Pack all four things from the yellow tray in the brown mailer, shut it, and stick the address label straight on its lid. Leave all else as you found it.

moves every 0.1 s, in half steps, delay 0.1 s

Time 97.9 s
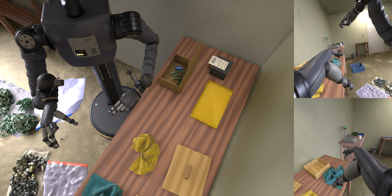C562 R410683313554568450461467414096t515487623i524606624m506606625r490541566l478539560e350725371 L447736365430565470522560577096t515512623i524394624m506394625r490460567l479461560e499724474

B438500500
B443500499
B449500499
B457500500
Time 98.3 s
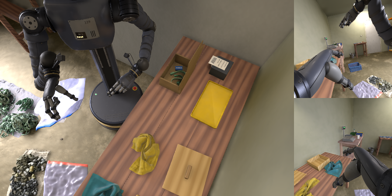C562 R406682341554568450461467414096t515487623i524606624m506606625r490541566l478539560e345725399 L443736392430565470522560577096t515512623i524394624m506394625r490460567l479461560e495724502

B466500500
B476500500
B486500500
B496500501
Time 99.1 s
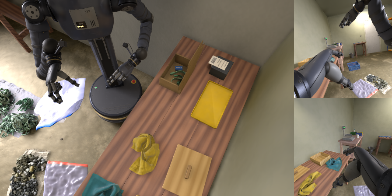C562 R406683356555568451463467413096t515487623i524606624m506606625r490541566l478539560e344725414 L442736409431565468520560578096t515512623i524394624m506394625r490460567l479461560e492724520

B500500538
R502500499 B500500545
L502500499 B500500552
B500500558
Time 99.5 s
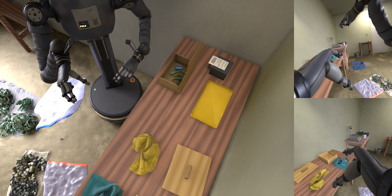C562 R421682357560568458473467409096t515487623i524606624m506606625r490541566l478539560e353725407 L451736414435565461512560579096t515512623i524394624m506394625r490460567l479461560e487724529

B500500563
B500500568
R503500501 B500500572
B500500576
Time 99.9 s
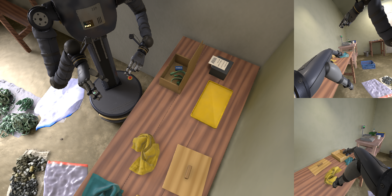C562 R446682362567568470491467406096t515487623i524606624m506606625r490541566l478539560e370725398 L464736423444565449496560580096t515512623i524394624m506394625r490460567l479461560e478724544

B500500578
R498498501500498500500 B500500580
R498498501 B500500581
B500500581
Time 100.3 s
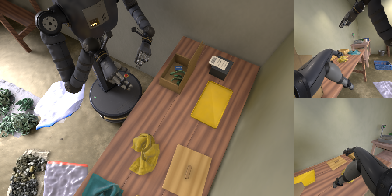C562 R475682375572568487514467407096t515487623i524606624m506606625r490541566l478539560e392725391 L478736438457565437477560577096t515512623i524394624m506394625r490460567l479461560e462724559

B500500581
B500500579
B500500577
B500500574
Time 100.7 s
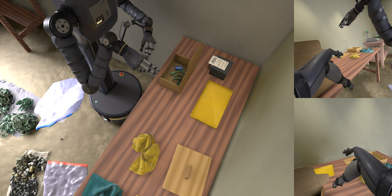C562 R500682395573568506537467413096t515487623i524606624m506606625r490541566l478539560e416725390 L487736457474565428459560569096t515512623i524394624m506394625r490460567l479461560e442724570

B500500570
B500500565
B500500560
B500500554
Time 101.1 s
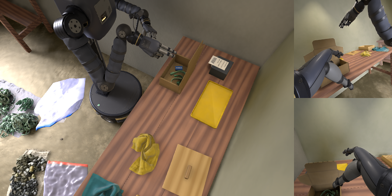C562 R518682417570568521555467423096t515487623i524606624m506606625r490541566l478539560e437725394 L492736475491565424445560558096t515512623i524394624m506394625r490460567l479461560e423724575

B500500548
R499500498 B500500541
B500500534
R499500498500502500500 B500500526
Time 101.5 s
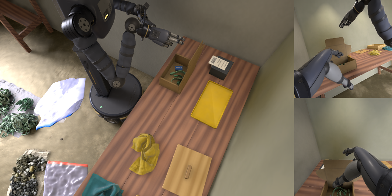C562 R527682434566568532566467433096t515487623i524606624m506606625r490541566l478539560e450725399 L493736488502565424437560549096t515512623i524394624m506394625r490460567l479461560e410724576

R499500498 L499500498 B500500518
B500500510
R499500498
hold
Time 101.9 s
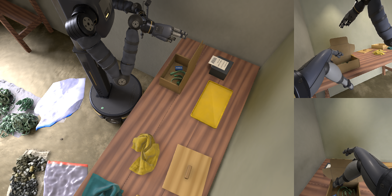C562 R530682441564568535570467436096t515487623i524606624m506606625r490541566l478539560e456725402 L492736492507565424434560545096t515512623i524394624m506394625r490460567l479461560e404724576

R499500498
hold
hold
R505504488503500501500t500503501i500496501m500497500 L521494493498500501500t500498501i500504501m500502500
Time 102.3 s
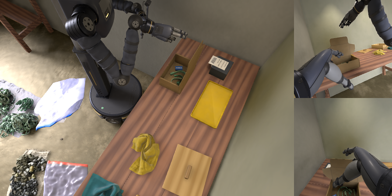C562 R530682441564568535570467436096t515487623i524606624m506606625r490541566l478539560e456725402 L492736492507565424434560545096t515512623i524394624m506394625r490460567l479461560e404724576

R510510472504500503500t500511501i500484501m500488500 L547486486496498505500t500490501i500514501m500511500
R517516455506500503500t500511501i500484501m500487500 L570480479495498507500t500489501i500515501m500512500
R523522445508500507500t500513500i500487500m500488500 L586476470497498508500t500486501i500512500m500512500
R525524437508500507500t500512500i500488500m500488500 L591472468500496509500t500488500i500511500m500512500e602536462
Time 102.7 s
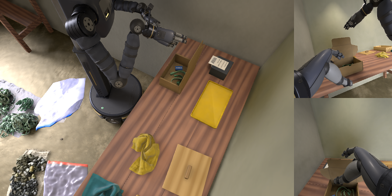C562 R533685434563568538570471435079t515498624i524591625m506594625r490541566l478539560e452725399 L504732489505563422431558543081t515502624i524409626m506404625r490460567l479461560e414729574

R526522434506500506500t500513500i500487500m500488500 L591468468503494510500t500487500i500511500m500512500e600530454
R524522435504500507500t500514500i500487500m500488500 L590468468506494511500t500488500i500511500m500512500e603520455
R522522434502500508500t500512500i500488500m500488500 L590468468507494510500t500488500i500512500m500512500e605510454
R515522433500500509500t500510500i500490500m500488500 L592470469511494508500t500490500i500512500m500512500e605502451
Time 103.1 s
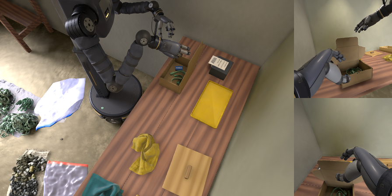C562 R538690420558570541572478434050t515513624i524576625m506580625r490541566l478539560e447725392 L524726481503565424425552542053t515488625i524421626m506418625r490460567l479461560e438735565

R507524435500500509500t500510500i500495500m500489500 L591470468514492509500t500491500i500506500m500512500
R497530438498498510500t500508500i500496500m500495500 L591470468516490509500t500491500i500505500m500505500
R487536441494498510500t500503500m500496500 L590470466518490509500t500497500m500505500
R484542443492500511500t500503500 L590470464520490508500t500496500e609458463
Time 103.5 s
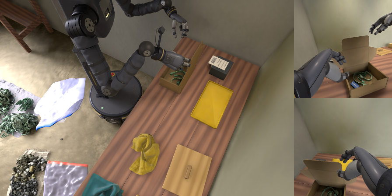C562 R539697406552575541574483435029t515524624i524568625m506569625r490541566l478539560e441723384 L545720474502573432419541542031t515476625i524431626m506430625r490460567l479461560e461734554

R487546446492500511500t501503500i500498500m500497500l501501499 L592472465523490508500t500497499i500503499m500504499r500499499e612444472
R494548451489500510500t500502500i500500501m500499500l501500500 L592474465525488509500t501488497i499507498m500506498r500500497l500500498e610430473
R500552457488500511500i500501500 L591478463528488510500t500499500i500500499m501500500r500500499l501500500e605420472
R505554470487500509500i500501500m500501500 L585486460530486509500i500498501l500500501e596410472
